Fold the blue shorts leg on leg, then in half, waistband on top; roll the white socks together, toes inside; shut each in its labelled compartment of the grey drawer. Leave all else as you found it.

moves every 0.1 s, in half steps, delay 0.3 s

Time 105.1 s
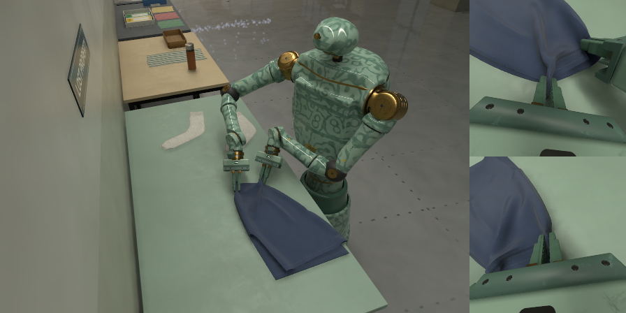C538 R493738488499570428400500501008e488680597 L520740502467574441413500549008e594713489

L501504499
hold
hold
L501502501
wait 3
L500504500
hold
hold
L503502500
hold
hold
L500504500
hold
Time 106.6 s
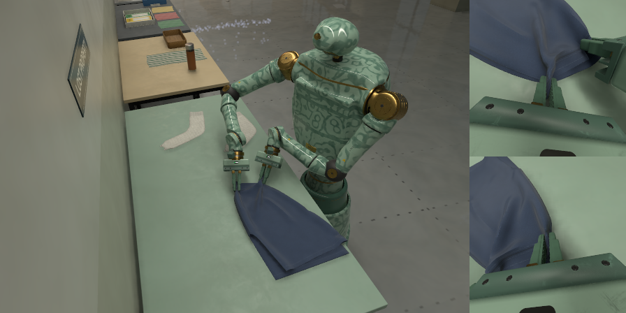C538 R493738488499570428400500501008e488680597 L520740502467574442413500549008e594713489

L500502500
hold
hold
L501504501
hold
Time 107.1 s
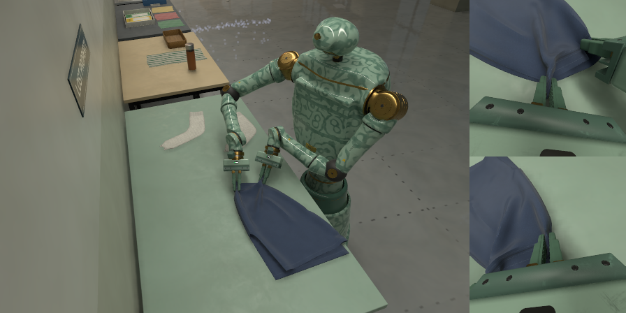C538 R493738488499570428400500501008e488680597 L520740502467574442413500549008e594713489

hold
hold
L501502501
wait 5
R500498500
R501494499504500502500 L501496499506500500500
R500488497507500502500 L503488497510500502500
R502484496508500503500 L503482497510500502500
R503482497510500505500 L503480497510500502500
R502480496510500505500 L502478496511500503500
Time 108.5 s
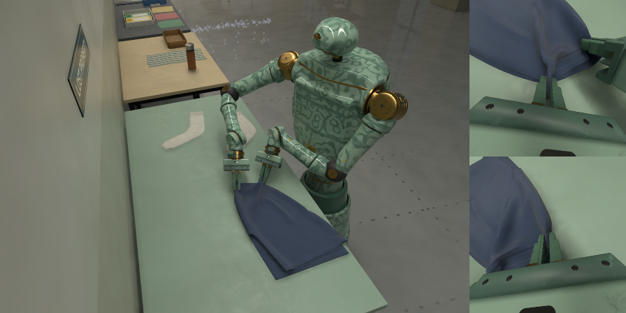C538 R493737488499571429400499501008e488680597 L520739502467575443413499549008e594714489

R502482496511500503500 L502478496511500503500
R502482496511500503500 L502478496511500503500
R503480497511500503500 L503478497511500503500
R503480497511500503500 L503480497510500502500
R503482497511500503500 L503480494508500503500
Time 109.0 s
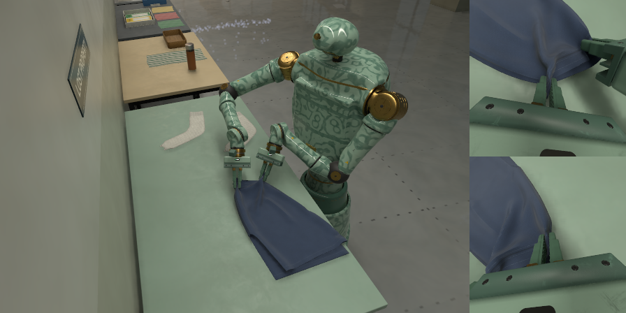C538 R493732487496577437400496501008e486676593 L521734501464580452413491549008e596715488

R501484499510500502500 L502480496508498503500e502500496
R500486497508500503500 L501484499508498503500
R501492499 L500490500
L501496499503500500500
R500498500
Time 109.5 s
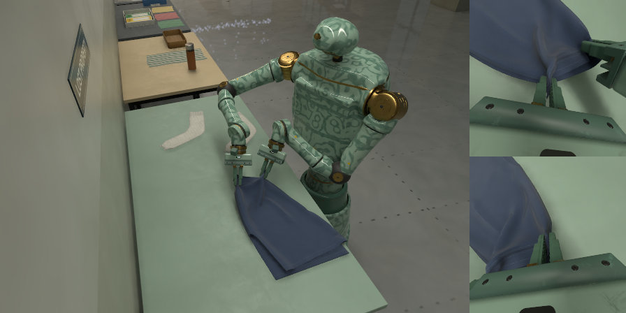C538 R494727486494583445400493501008e484672588 L521728500462583459414483548008e598715487

hold
hold
hold
R502488496508500503500 L503486497507500502500
R503478492518500505500 L503474492515500505500
R506474486522500507500 L505468488519500507500
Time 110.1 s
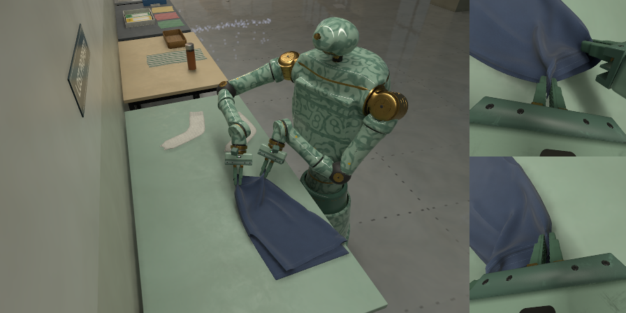C538 R494727486493584446400492501008e484671586 L521728499462584461414482547008e598715487

R506474486522500507500 L506468486521500508500
R505474485522500507500 L506470486521500508500
R507474483524500508500 L507470483522500507500e507504493
R507476483526500508500 L507472481524500508500
R507478481525500507500 L507474478524500508500
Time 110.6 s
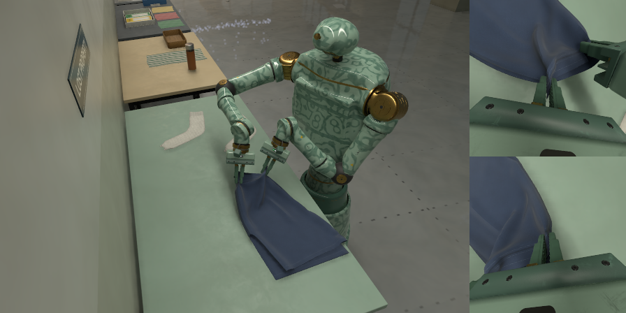C538 R495721483489591461401488499008e483664576 L522721497457586475415470544008e600716487

R507480481524500508500 L508476476525500507500
R507480481524500508500 L508476476522500507500
R507482478524500508500 L508478476522498507500
R508484479524500508500 L510482475522498507500
R507486481521500508500 L510486475519500507500
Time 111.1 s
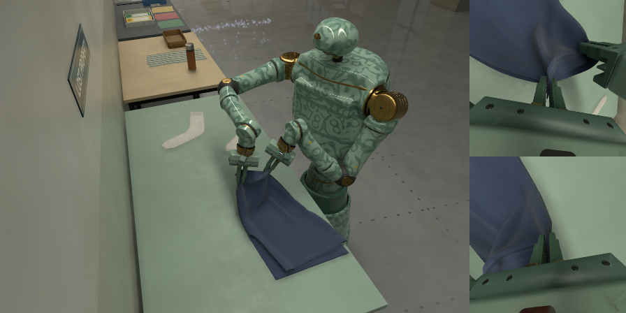C538 R496715478482597483402481495008e487655559 L524713491450587495418455535008e602717486

R505488482517500507500 L508488476518500505500
R505492490511498503500 L505490488511500503500
hold
hold
hold
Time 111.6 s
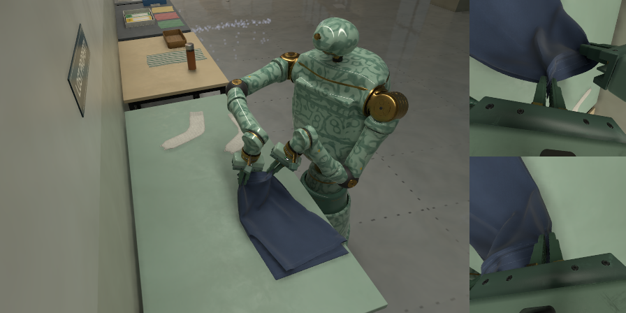C538 R498712472477597502403477491008e496649543 L526709484445583511421444525008e605718484

L500500500
B501501500
R500498500 B503508500
B507520500
B511531500
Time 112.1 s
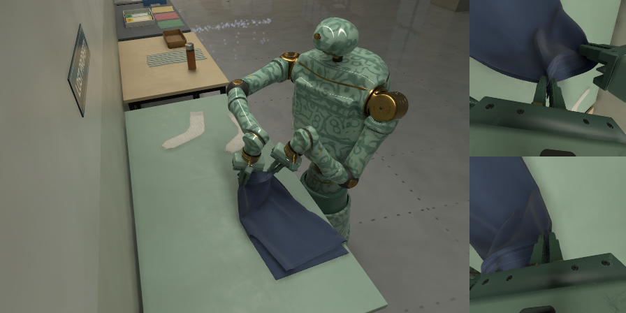C538 R498711472476597502403477490008e497648541 L526709484445583511421444525008e605718484

B514541500
B517549500
B520554499
B521557499
B521557500
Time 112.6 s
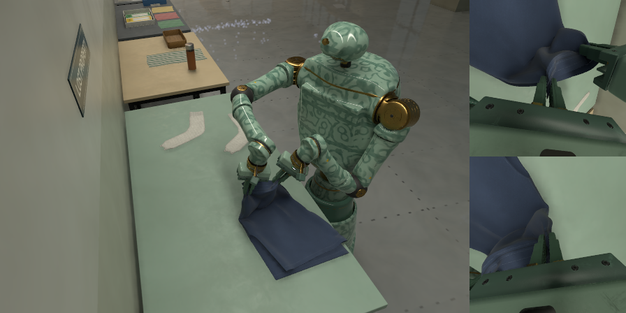C538 R503711456477597502403477490008e502648528 L531709468445583511421444525008e609718470

B520555500
B517550500
B514542500
B512532500
B508520500
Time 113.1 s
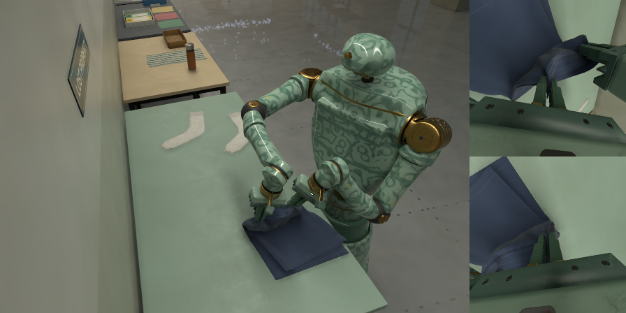C538 R512711428476597503403477490008e511648497 L540709439445583512421444525008e618718439

hold
hold
hold
hold
hold
